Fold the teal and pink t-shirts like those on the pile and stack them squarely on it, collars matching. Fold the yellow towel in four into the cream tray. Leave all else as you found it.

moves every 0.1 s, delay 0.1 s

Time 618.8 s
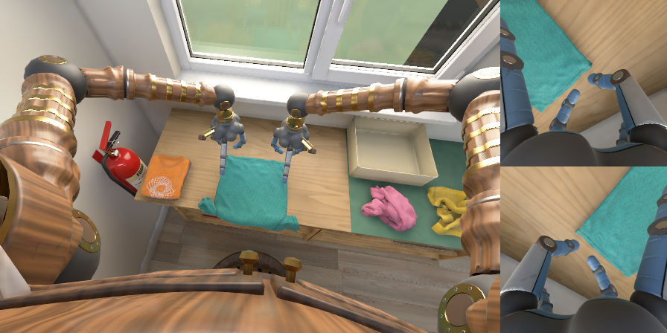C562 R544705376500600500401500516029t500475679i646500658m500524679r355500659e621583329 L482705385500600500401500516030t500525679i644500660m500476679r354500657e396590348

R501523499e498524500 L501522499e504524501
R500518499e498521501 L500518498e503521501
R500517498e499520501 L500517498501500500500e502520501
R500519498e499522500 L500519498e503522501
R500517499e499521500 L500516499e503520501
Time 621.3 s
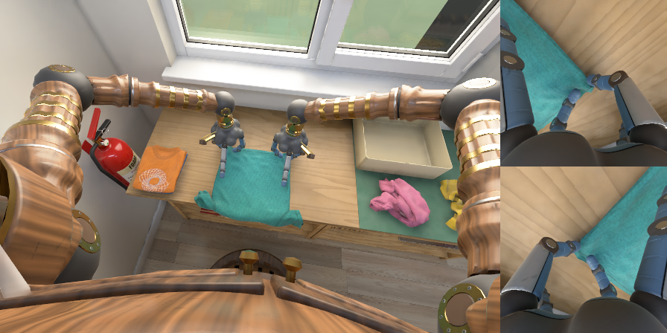C562 R544712375499600500401499516022t500479679i646500658m500520678r356500659e620586328 L481712384500600500401500517023t500521679i643500661m500479678r354500657e397593347

Rt500505500m500496501 L502501498t500495500m500503501
R499501499t500505500m500496501 L502501498t500495500m500503501
R498501499t500505500m500496501 L502501498t500495500m500503501
Rt500506500m500496501 L502501499t500495500m500503501
R499502500t500506500m500496501 L502501499t500495500m500503501
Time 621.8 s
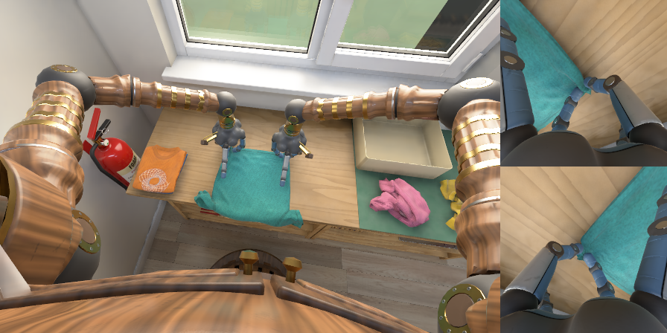C562 R543712375499600500401499516007t500486679i646500658m500512678r356500660e619587329 L483712384500600500401500517009t500513679i643500661m500485678r354500657e397593348

R499502500t500506499m500496500 L502501498t500494500m500503501e506500503
R499502499t500507499m500496500 L502501498t500494500m500504501
R499502499t500507499m500501500 Lt500493500m500504501
Rt500512493i498500501m500486492r499500499 L502502498t500494499m500502499
R499503499t500522486i495500504m500471481r503500502 Lt500484491i501500499m500518490r503500503
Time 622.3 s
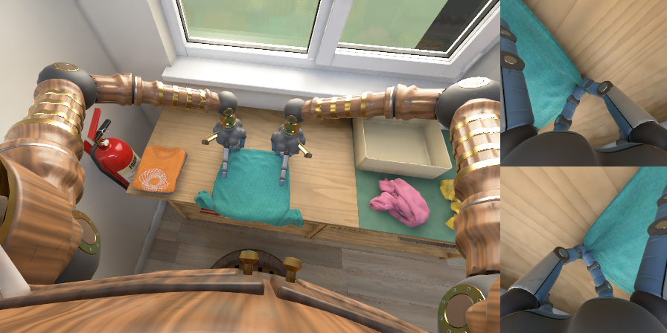C562 R542712376500600500401500516000t500492681i646500658m500510679r356500660e618587330 L484712384499600500401499516001t500509682i643500661m500489680r354500657e399593349

Rt500528479i492500506m500461470r507500505 Lt500474483i498500502m500531478r507500506
Ri492500506r508500506 Lt500468478i494500505m500540469r508500506
Ri492500506r505500504 Li492500506r508500506
Ri492500505r502500501 Li492500506r508500506
Ri492500505 Li494500504r508500505
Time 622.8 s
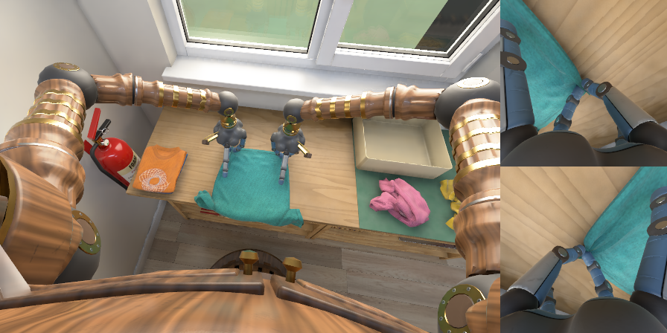C562 R542712376500600500401500516000t500491680i635500666m500509679r370500670e618587330 L484712384499600500401499516000t500508681i635500667m500489680r364500665e399593349

Ri492500505r501500500 Li494500504r508500505
Ri492500505r505500503 Li494500504r508500505
Ri492500504r507500504 Li494500503r508500505
Ri492500504r507500504 Li496500502r509500505
R501499499i493500504e497499502 L501499499i497500502r509500504
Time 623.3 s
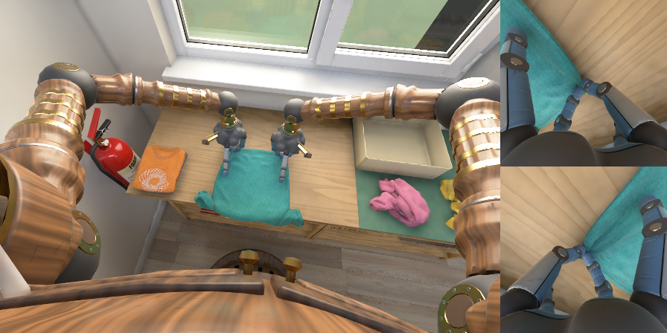C562 R542712376500600500401500516000t500491680i621500674m500509679r376500674e618587330 L484712384499600500401499516000t500508681i625500673m500489680r378500674e399593349

R501495500i495500503r504500502e499495502 L500495499i495500503r507500503
R501489501 L500490501i496500502
R502485501i498500501r503500501 L500486503i499500500
R502485502r503500501 L500485504i499500500
R503487504r503500501 L500486506i498500501
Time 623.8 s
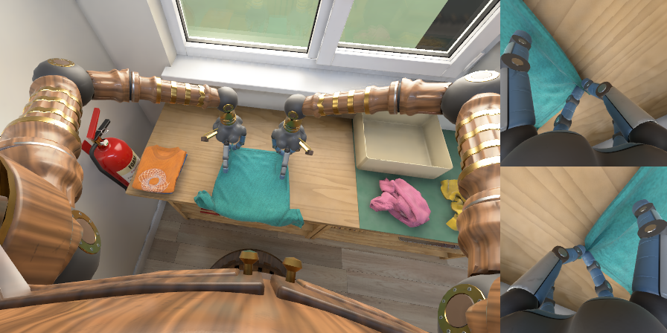C562 R542707376500600500401500516000t500491680i616500677m500508679r381500676e619583329 L484707385500600500401500517000t500508681i621500675m500489680r384500677e398590348

R504488508r503500501 L500488510i496500501
R505489511 L500489513i497500501e507493505
R505490514 L501490515i497500501
R506492515 L502491516i498500501
R506494515e495498503 L502494517
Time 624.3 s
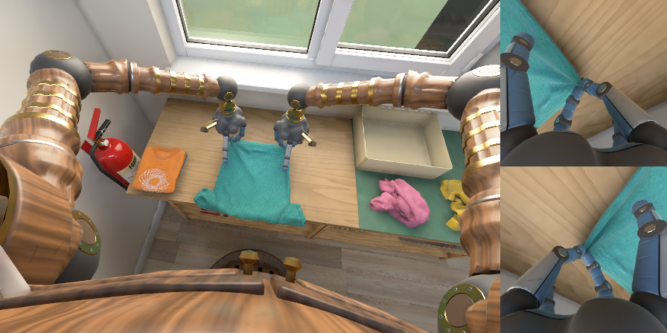C562 R545701383500600499401500516000t500491680i616500677m500508679r385500677e619580330 L484701393499600500401499517000t500508681i617500677m500488680r384500677e399586350

R505496516501500500500 L502496517
R504498516 L502498516
R504500516 L502500516
R504501516 L503502517
R504503516 L503502517e516503506
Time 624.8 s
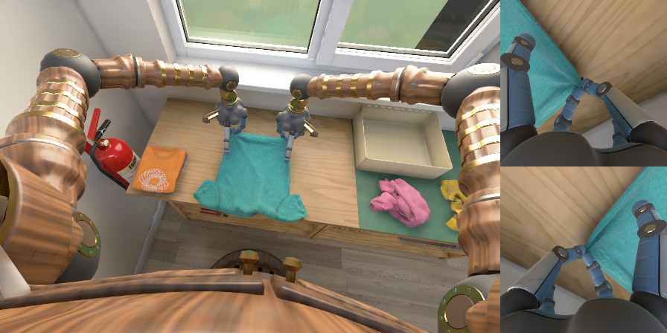C562 R547701392500600500401500516000t500491680i616500677m500508679r385500677e617580331 L485701402500600499401500517000t500508681i616500677m500488680r384500677e403587352

R504503515 L503502516
R503503515 L503503515
R503505514e487507505 L502506513
R502507511 L502507512
R502509509 L502509510
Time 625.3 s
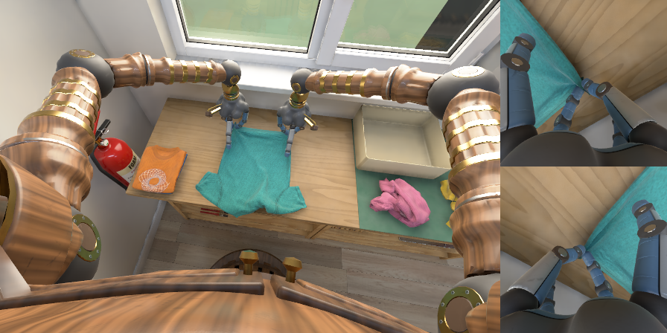C562 R549704401500600500401500516000t500491680i616500677m500508679r385500677e612584333 L486704411499600499401500517000t500508681i616500677m500488680r384500677e411590354

R502510508 L502510508
R501510505 L501510505
R501508503 L500507503
R501504501 L500504500
hold
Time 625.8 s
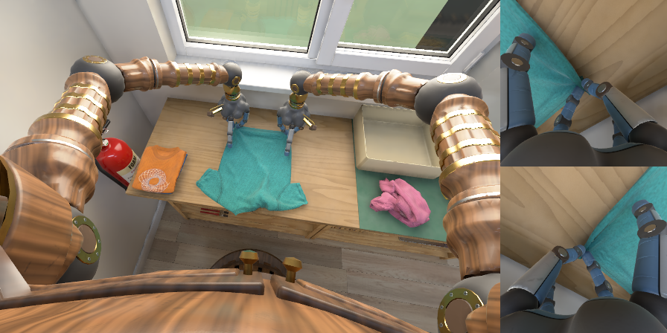C562 R549709404500600500401500516000t500491680i616500677m500508679r385500677e608588333 L487709414500600500401500517000t500508681i616500677m500488680r384500677e414593354

L500499499
hold
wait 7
L500500499t500471480i501500499m500538472r499500500
L500501499t500487489i512500494m500522483r488500494
L500502499t500506495i523500486m500499495r480500489
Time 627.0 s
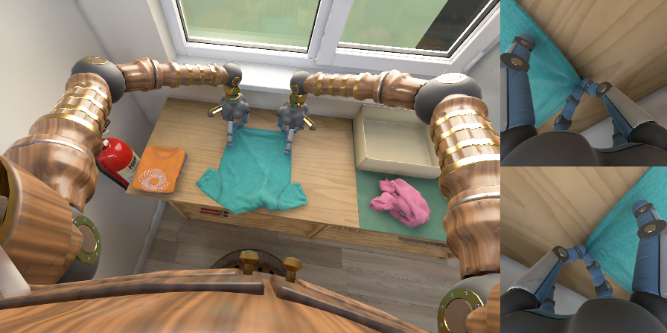C562 R549709405500600500401500516000t500491680i616500677m500508679r385500677e609588333 L487709415499600500401500517000t500508681i616500677m500489680r383500676e414593354

L499502499t500515498i521500487m500487499r474500483
Lt500518500i516500489m500484501r482500487
Lt500512501i510500492m500486503r490500492e506499502
L500499499t500503500i507500495m500495501
L500499499t500499500r498500498
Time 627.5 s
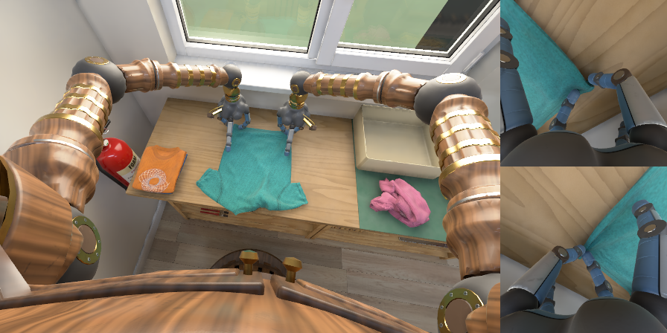C562 R549709405500600500401500516000t500491680i616500677m500508679r385500677e609588333 L486710415499600500401499517032t500526679i643500660m500474678r355500659e414593354

L500499499m500501500
hold
L499499499r497500497
L499497498
L499489497
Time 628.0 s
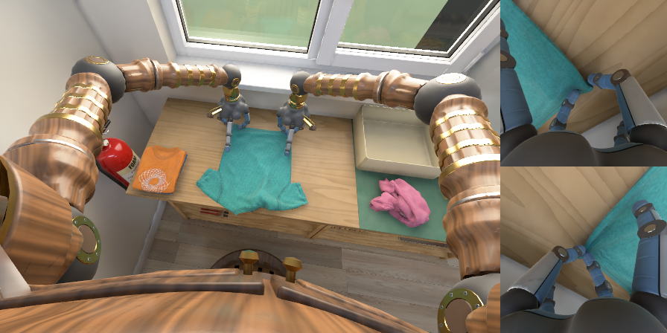C562 R549709405500600500401500516000t500491680i616500677m500508679r385500677e608588333 L486710415499600500401499517030t500525679i646500658m500475678r357500660e414593354

L498480496
L498477492
L498479486
L499482477e489489499
L499485468e486490497
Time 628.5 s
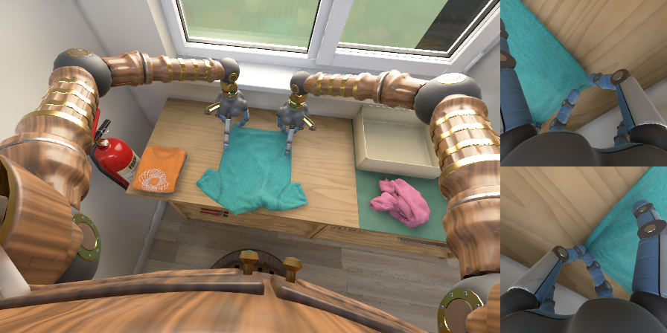C562 R549709405500600500401500516000t500491680i616500677m500508679r385500677e609588333 L485699409499600500401499516030t500525679i646500658m500475678r357500660e406586353

L500487460e484492495
L501489453e483493494
L502491450e485495494
L503494447e489498495
L504495448e491501495
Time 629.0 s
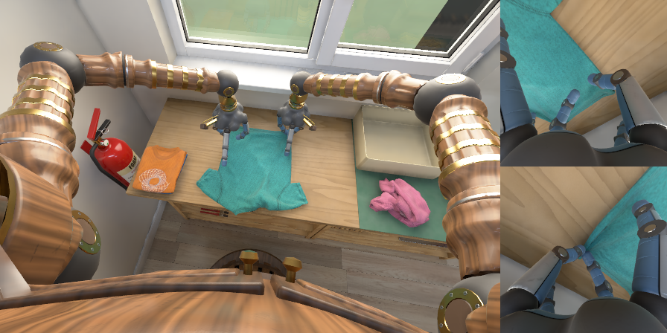C562 R549709405500600500401500516000t500491680i616500677m500508679r385500677e609588333 L485695386500600501401499516030t500525679i646500658m500475678r357500660e398582350

L504497450e493502496
L507499453
L508500456
L510500457
L512500456e508509502
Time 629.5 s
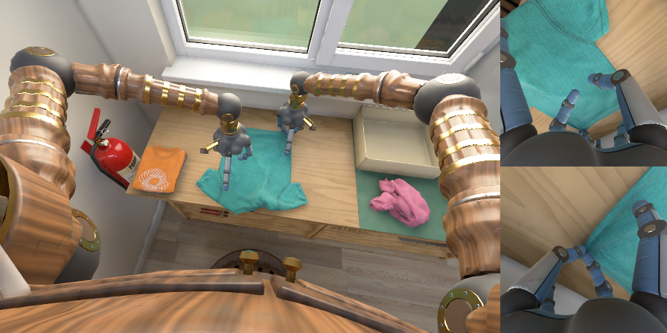C562 R549709405500600500401500516000t500491680i616500677m500508679r385500677e608588333 L489694358500600501401499516030t500525679i646500658m500475678r357500660e393584348

L515500456e511509504
L516501457e514512504
L517502457e516515504
L518502458e519518504
L519503460e522518505
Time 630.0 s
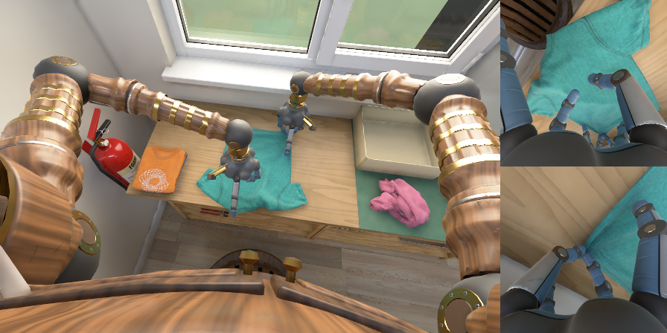C562 R549709405500600500401500516000t500491680i616500677m500508679r385500677e608588334 L497695337500600500401499516030t500525679i646500658m500475678r357500660e399589349

L519505462e523519504
L519509466e524520503
L518512470
L515512477
L511509484
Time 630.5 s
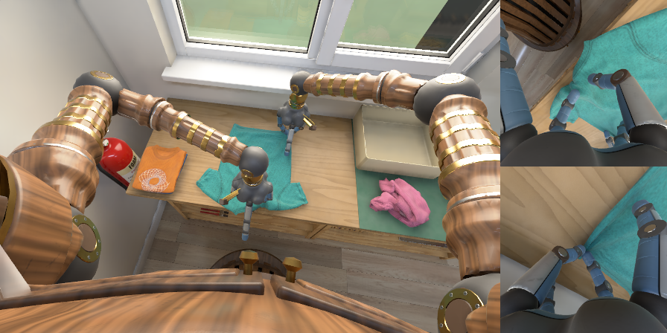C562 R549709405500600500401500516000t500491680i616500677m500508679r385500677e608588334 L507699319499600500401499516030t500525679i646500658m500475678r357500660e411600351

L506505490
hold
L500499499
hold
hold
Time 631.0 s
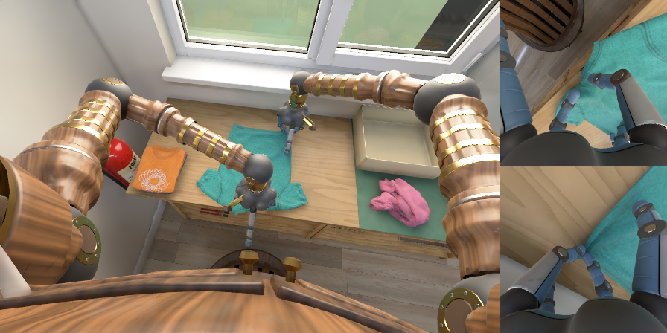C562 R549709405500600500401500516000t500491680i616500677m500508679r385500677e608588334 L509701316499600500401499517030t500525679i646500658m500475678r357500660e416604351

hold
L497502499
L494504500
L492507501
L490510501
L490512500
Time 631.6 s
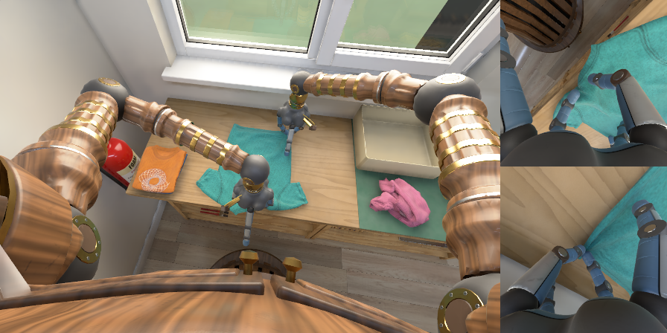C562 R549709405500600500401500516000t500491680i616500677m500508679r385500677e608588334 L506704317500600500401500517030t500525679i646500658m500475678r357500660e413605350

L493513500
L497513500
L499513499
L500510499
L500507499
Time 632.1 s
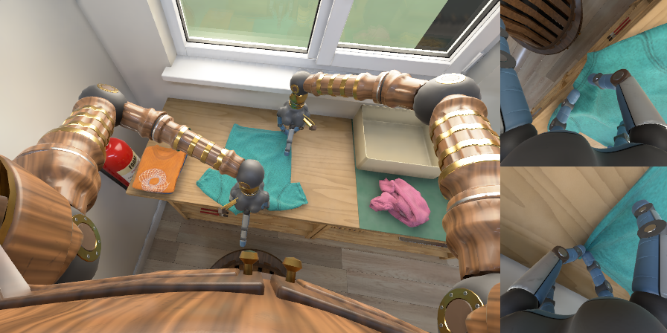C562 R549709405500600500401500516000t500491680i616500677m500508679r385500677e608588334 L504711317499600500401499517030t500525679i646500658m500475678r357500660e411607348

L500504499
hold
Lm500500501
hold
Lm500499501
Lt500496501m500504501r497500497
Lt500496500
Lt500495500m500505500
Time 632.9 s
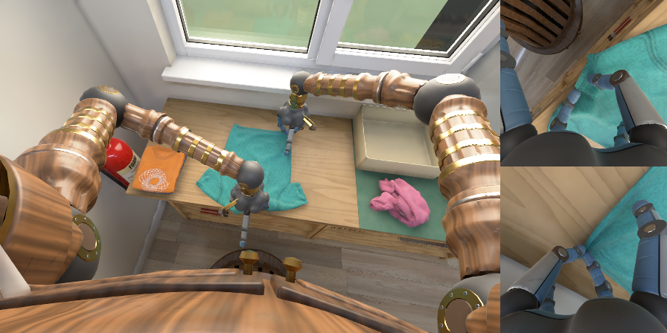C562 R549709405500600500401500516000t500491680i616500677m500508679r385500677e608588334 L504712317500600500401500517025t500523679i646500658m500478679r357500660e411608348

Lt500495500m500505500r497500497
Lt500495500m500505500
Lt500495500m500504500
Lt500495500m500504500
Lt500495500m500504501
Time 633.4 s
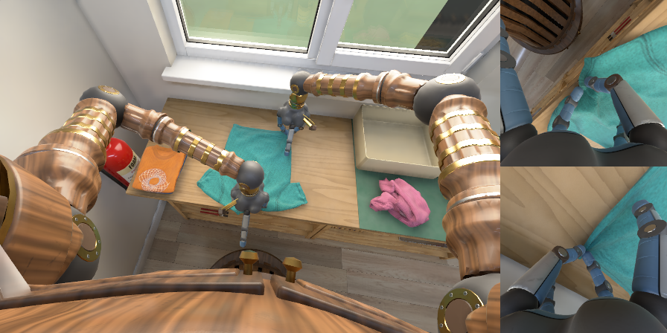C562 R549709405500600500401500516000t500491680i616500677m500508679r385500677e608588334 L504712317500600500401500517008t500514679i646500658m500486678r358500661e411608348

Lt500495500m500504501
Lt500495500m500505500
Lt500494499m500505500
L499502499t500493499m500501500
Lt500489494i498500502m500514492r498500498
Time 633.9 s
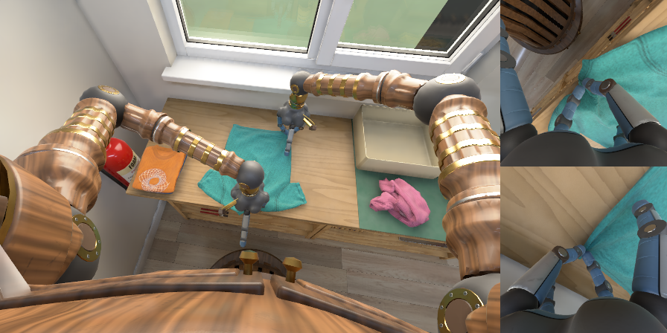C562 R549709405500600500401500516000t500491680i616500677m500508679r385500677e608588334 L504712317500600500401500517000t500510681i646500658m500490680r358500661e411608348

Lt500478486i493500506m500529480r501500501
Lt500471479i492500506m500541469r505500504
Li492500506r507500505
Li492500506r508500506
Li492500505r508500506
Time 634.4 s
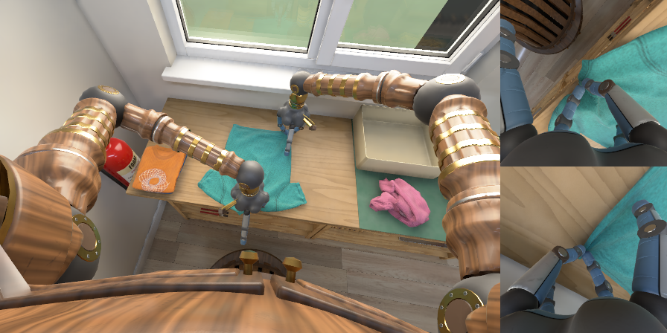C562 R549709405500600500401500516000t500491680i616500677m500508679r385500677e608588334 L504712317500600500401500517000t500509680i636500666m500490680r366500667e411608348

Li492500505r508500505
Li492500505r504500502
Li492500505r501500501
Li491500505r504500502
Li491500504
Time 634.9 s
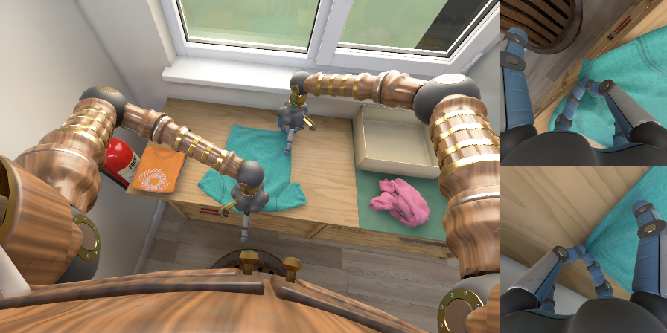C562 R549709405500600500401500516000t500491680i616500677m500508679r385500677e608588334 L504712317500600500401500517000t500509680i624500673m500490680r372500671e411608348

Li493500503r503500501
Lr503500502
Lr504500502
hold
Lr502500500
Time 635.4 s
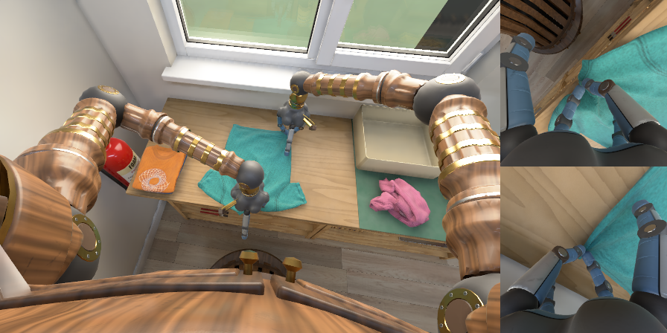C562 R549709405500600500401500516000t500491680i616500677m500508679r385500677e608588334 L504712317500600500401500517000t500509680i616500676m500490680r380500675e411608348

Lr502500501
Lr503500501
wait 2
L499499498r501500500
L499494498
L500488497
L500482496e500489505
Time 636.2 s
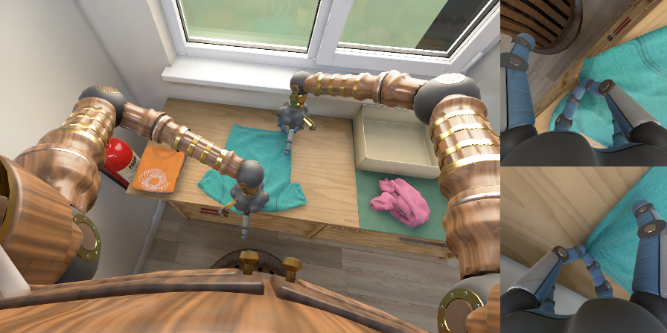C562 R549709405500600500401500516000t500491680i616500677m500508679r385500677e608588334 L504710317500600500401500516000t500509680i616500677m500490680r385500677e411608348

L499480496
L499480496
L500481495
L500482495
L500485496
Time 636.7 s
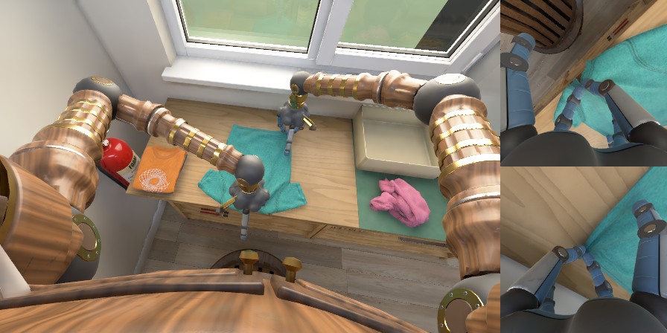C562 R549709405500600500401500516000t500491680i616500677m500508679r385500677e608588334 L504699315500600500401500516000t500509680i616500677m500490680r385500677e410602350

L500490497
L500495498
hold
hold
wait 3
L500503499
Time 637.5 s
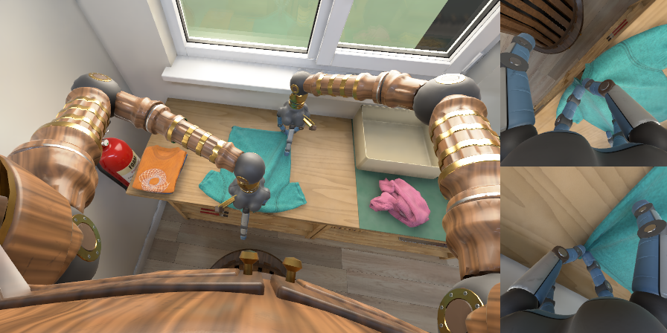C562 R549709405500600500401500516000t500491680i616500677m500508679r385500677e608588334 L503696314499600500401499517000t500509680i616500677m500490680r385500677e410601350

L499508498
L499514498
L499518499
L499520498
L499519498
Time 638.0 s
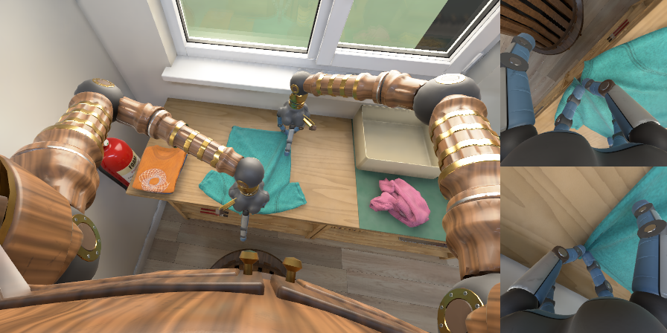C562 R549709405500600500401500516000t500491680i616500677m500508679r385500677e608588334 L503704314499600500401499517000t500509680i616500677m500490680r385500677e410605349

L499515498
L500510499
L500505499
hold
hold
